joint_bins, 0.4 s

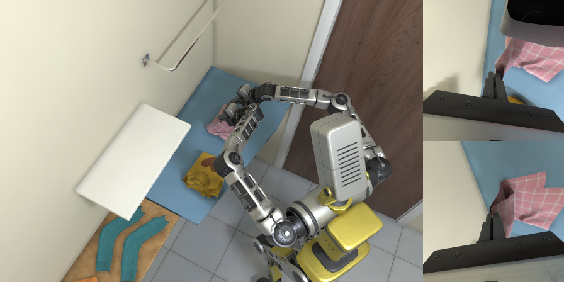R joints 96 17 -98 65 84 -44 -63, 671 -9 154, 59 39 -70, -65 -29 -71, 4. L joints 111 10 -116 78 66 -77 8, 623 93 164, 66 33 -68, -62 -27 -74, 2. Torso joints 327. Base. Camera -145 624 1554, 43 -27 -86, -53 -85 0

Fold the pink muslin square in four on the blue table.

129 142 120 156 129 113 142 14 127 125 122 156 127 122 159 0 128 128 128 128
